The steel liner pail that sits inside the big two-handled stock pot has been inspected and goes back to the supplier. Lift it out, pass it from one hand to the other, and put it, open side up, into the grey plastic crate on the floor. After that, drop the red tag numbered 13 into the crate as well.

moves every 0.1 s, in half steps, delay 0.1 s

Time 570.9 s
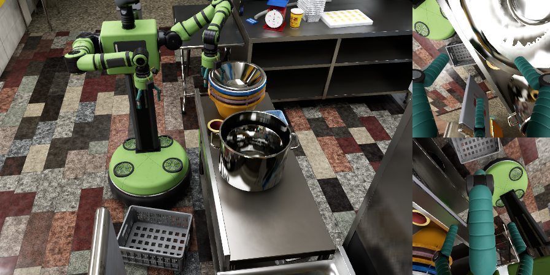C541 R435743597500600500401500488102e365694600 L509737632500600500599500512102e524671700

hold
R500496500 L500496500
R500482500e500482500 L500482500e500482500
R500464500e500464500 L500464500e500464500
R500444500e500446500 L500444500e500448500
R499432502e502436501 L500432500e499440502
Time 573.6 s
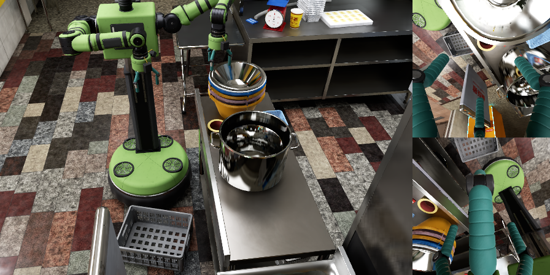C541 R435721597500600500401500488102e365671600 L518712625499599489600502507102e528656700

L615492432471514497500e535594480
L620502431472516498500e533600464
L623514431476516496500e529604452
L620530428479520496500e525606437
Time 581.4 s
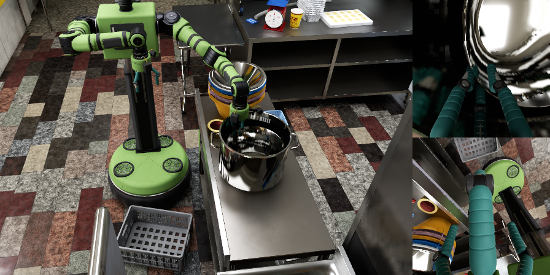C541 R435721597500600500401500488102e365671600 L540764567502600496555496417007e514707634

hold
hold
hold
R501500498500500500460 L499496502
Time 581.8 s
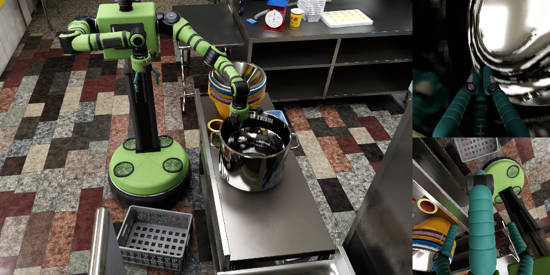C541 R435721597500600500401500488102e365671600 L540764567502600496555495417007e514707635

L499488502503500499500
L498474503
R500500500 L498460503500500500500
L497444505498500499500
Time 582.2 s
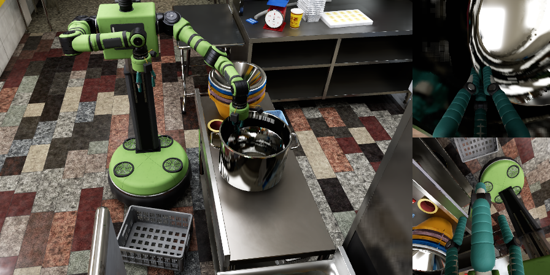C541 R435721597500600500401500488062e365671600 L540762567503600496555495417006e515707635

L496430502495500497500
L496414502492500494500
L497400501488500492500
L497386508
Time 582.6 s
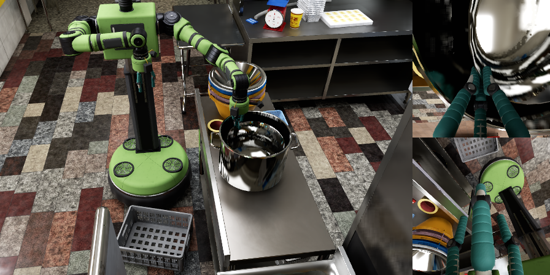C541 R435721597500600500401500488062e365671600 L539752568503600496555495417006e518703637

L494376508491500496500
L493368510491500496500
L493364510
R497498501 L492362512492500494500
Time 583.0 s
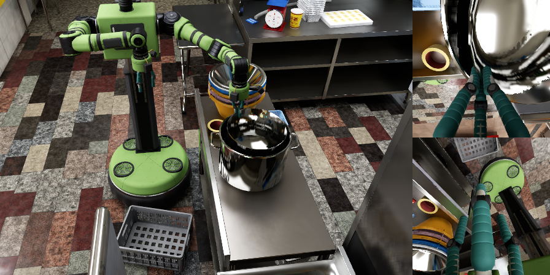C541 R435721597500600500401500488062e365671600 L539736569504600493555492417006e519698638

R498494499 L492362512
R501484491e502498501 L486370514493504496500e505438503
R504472483e508490503 L476382518493508496500e509434516
R509458472499502497500e511482505 L455408528493516496500e523446537
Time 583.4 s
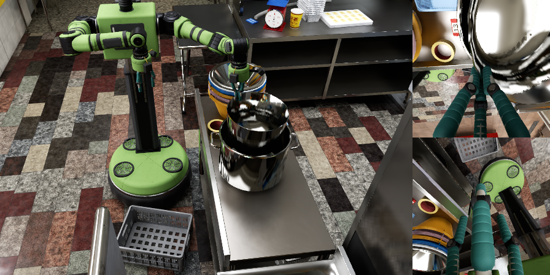C541 R435719596500600500401500488062e366671600 L537713571505600492554490417006e519686637

R512444464 L437434537493526496500e536458550
R515434459501502496500 L415466552494536498500e545478566
R515428455501502496500 L398488559496544499500e544484570
R517428453501502496500 L386502566497548501500e540484570
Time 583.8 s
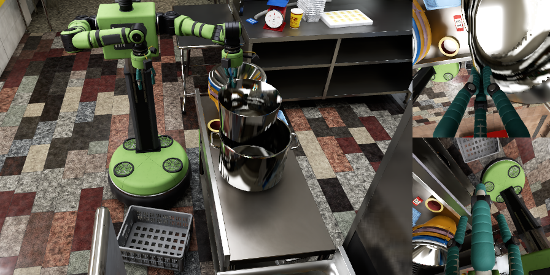C541 R437711591502600500401502489062e369667601 L527703577506599489542488410006e525681645

R516430451501502496500 L381508567497550501500e532486560
R517436449499502494500 L380508569497550501500e524492547
R518440447499502494500 L379506571497550501500e519500539
R518448445499504494500 L380504569494550501500
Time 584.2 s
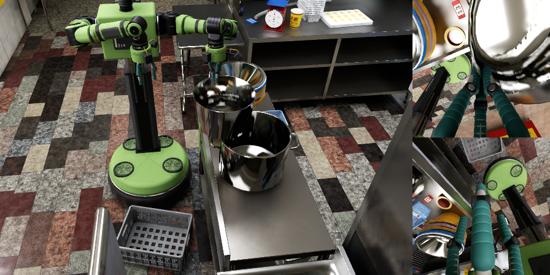C541 R440702584504600501401504490062e373663604 L512704585503599489520488403006e529679652

R519452443 L382502568494550501500
R518460447499504494500 L391502562494546501500
R517464453 L404502554494540501500
R512474464 L425500541494532501500
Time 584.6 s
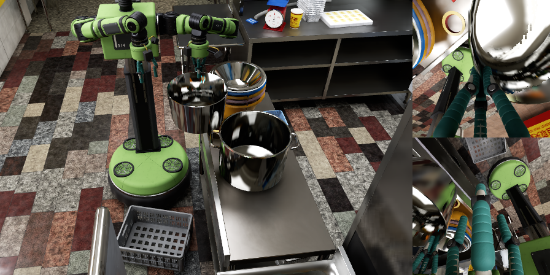C541 R443693574507600501401507492062e385660609 L492706597499599488491488401006e530680654

R507482476 L448498528494522501500
R504490486 L470496516
R502494494 L486496507493506503500
hold
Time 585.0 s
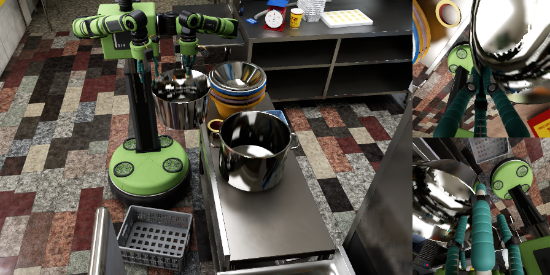C541 R445690570508600501401508492062e393659614 L484706602498599488479488403006e529680653

hold
L497494501492500502500
hold
hold
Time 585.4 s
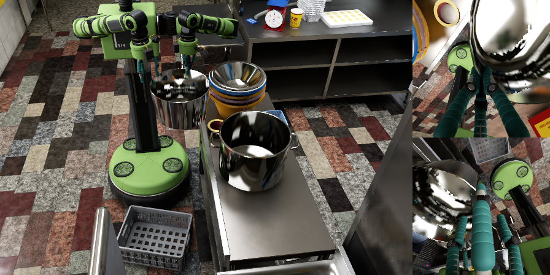C541 R445690570507600500401507492062e393659614 L483706602497599487478487403006e530680654

hold
L500496500
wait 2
R498498503
hold
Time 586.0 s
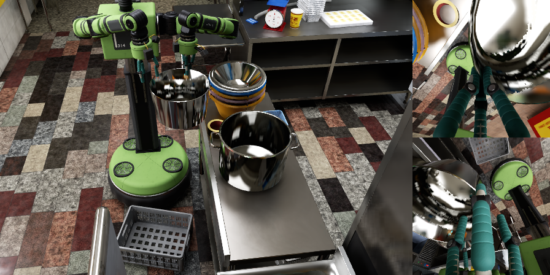C541 R445690570507600500401507492062e393659614 L483706602497599487478486403006e530680654

hold
R499500502
hold
hold
R499504502
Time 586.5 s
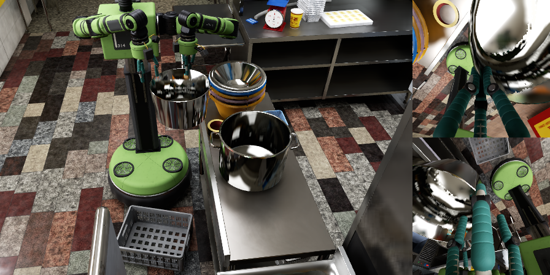C541 R445690570507600500401507492062e392659613 L483706602497599487479486403006e530680654

R500508500
R500518500
R501530498
R503542499503500499500
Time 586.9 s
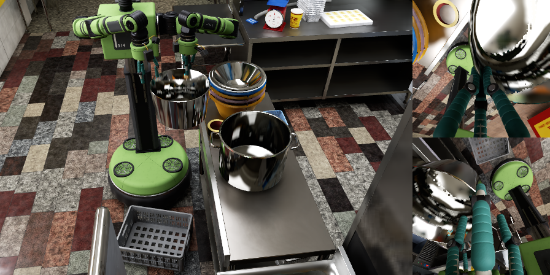C541 R445692570507600500401507492062e391659613 L483706602497599487479486403006e530680654

R504552498
R504556498
R504558498
R504554498
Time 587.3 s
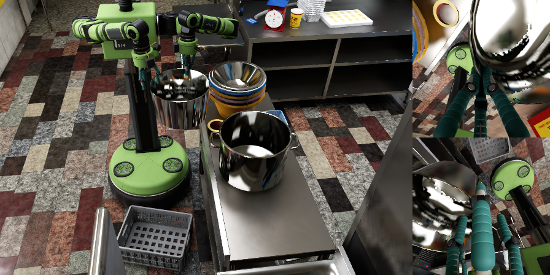C541 R446701569507600502401508492062e388664609 L483706602497599487478486403006e530680654

R502546497
R501534498
R503522499
R502512501
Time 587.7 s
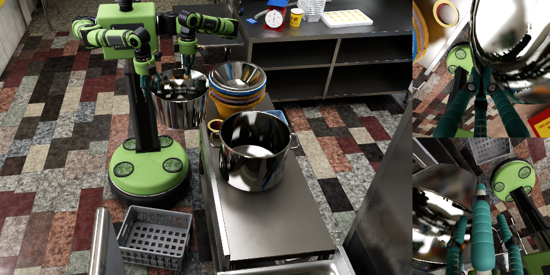C541 R446707568508600502401508492062e386668607 L483706602497599487479486403006e530680654

hold
R499502502
hold
hold
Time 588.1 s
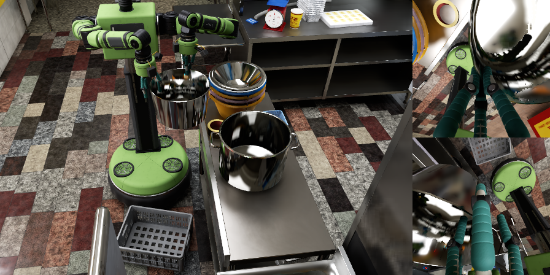C541 R446708569508600502401508492062e386668607 L483706602497599487479486403006e530680654

hold
R499498502500500500460
R499498502500500500460 L499494502493500503500
R499498502500500500460
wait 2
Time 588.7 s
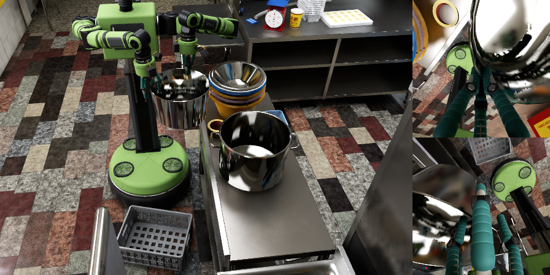C541 R446708568508600502401508492062e386668607 L483706602496599486479486403006e530680654

R499500502500500500460
R499500502500500500461
L500496500
hold
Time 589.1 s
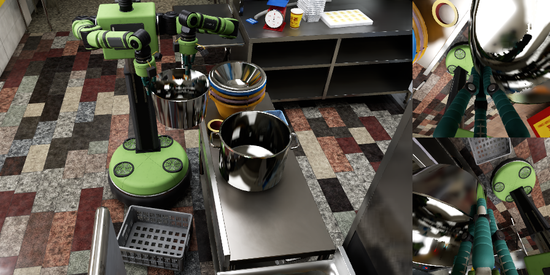C541 R446708569508600502401508492011e386668606 L483706602496599486479485403006e530680654

hold
hold
hold
L499496502499500497527
L499494502
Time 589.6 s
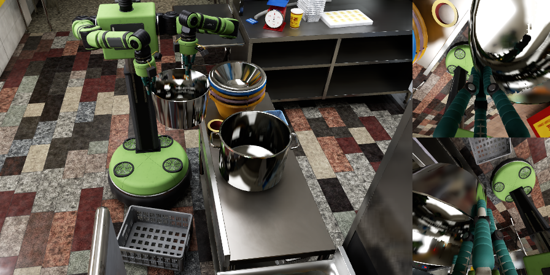C541 R446708569508600502401508491010e386668606 L483706602496599486479486403007e530680654

L498482503
L498468506e499476504
L501446510e497462505
L503432514e497448512
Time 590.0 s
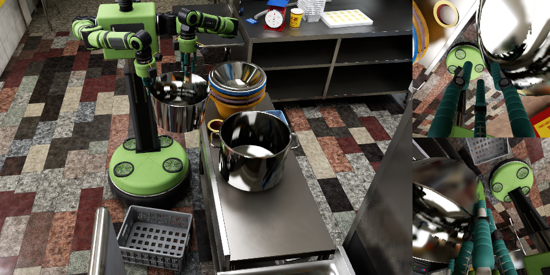C541 R446709569506600502401506492009e387668607 L483703602497599486478486403034e529679654

L512430515500496500500e496448517
L524440514502492501500e498456521
L547470512503482499500e509480533
L570502513503474499500
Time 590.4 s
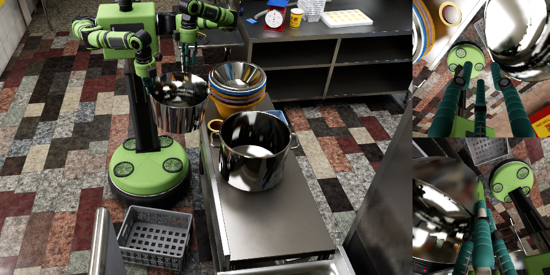C541 R446709569505600502400506492008e387668607 L486692604497599486482486403033e529670657

L595538513504464498500
L612562512505458496500
L620578510503454495500
L620586510503454495500
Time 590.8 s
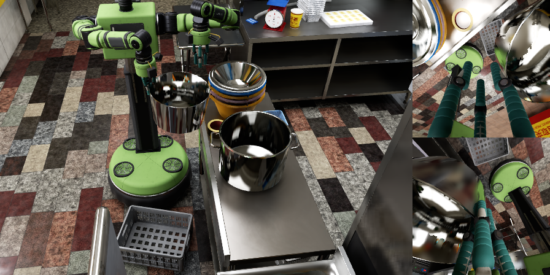C541 R446709569505600502400506492008e387668607 L500698605501599488499488401033e532673663

L609594505502456494500
L597602499502458494500
L576616491502462494500
L558628481501466496500
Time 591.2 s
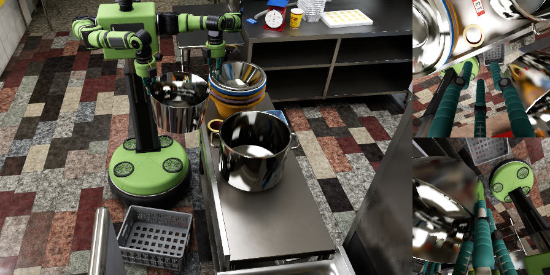C541 R446709569506600502400506492008e387668607 L518715605506599490525489404033e536682673

L544638474501470496500
L536642471501472496500
L532642471498474496500
L530644469498474496500
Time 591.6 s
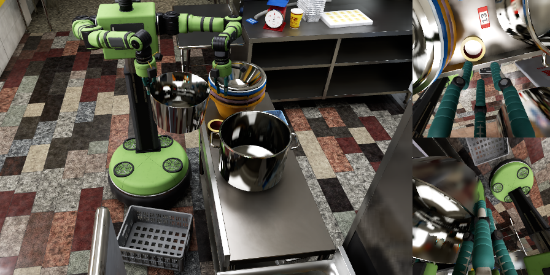C541 R446709569506600502400506492008e387668607 L524735602509599493539490408033e536685674

L528644468498474496500
L528644468498474496500
L528644468498474496500e488532453
L528644468498474496500e483534446
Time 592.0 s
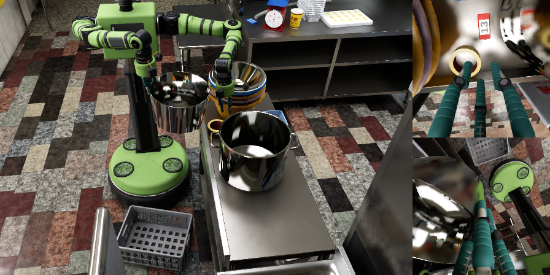C541 R446709569506600502400506492008e387668607 L530760596512599494553488416033e535692668

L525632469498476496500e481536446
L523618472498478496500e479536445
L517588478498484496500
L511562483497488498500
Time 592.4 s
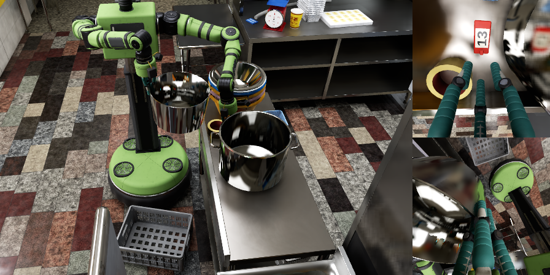C541 R446709569505600502400506492008e387668607 L534780592515599496562487423034e532697659

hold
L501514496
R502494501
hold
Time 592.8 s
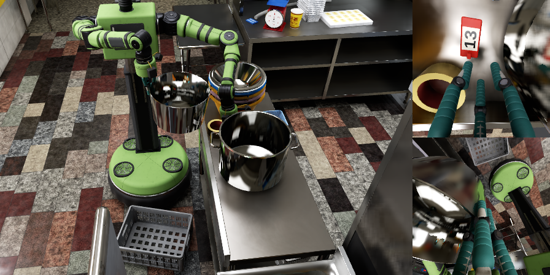C541 R446709569505600502400506492008e387668607 L535784591515599495564486425033e531699657

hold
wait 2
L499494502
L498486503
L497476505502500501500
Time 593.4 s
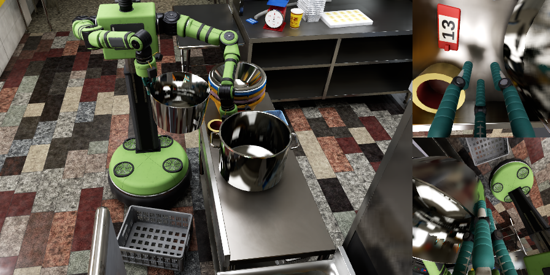C541 R446709569505600502400506492008e387668607 L535784591515599495564486425033e531698658

L499472512506496502500
L502474523513494506500
L510488535519488511500
L517504547526484515500
